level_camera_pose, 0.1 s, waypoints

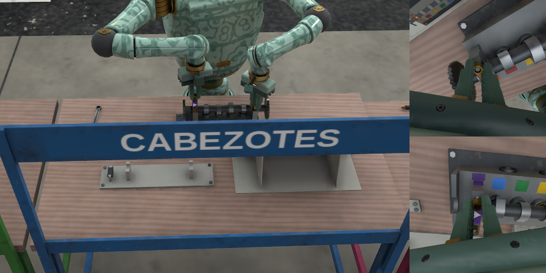R -23 1209 1427, -1 100 1, 94 0 35, 13. L 189 1213 1382, 0 100 0, -76 0 65, 12. Base. Camera 1359, 1 70 71, 100 -1 0
R494802607499600501594500535013 L547803596500600500424500565012 B500500500

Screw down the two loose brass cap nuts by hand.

R494804607500600501594500535009 L547803595500600500424500565009
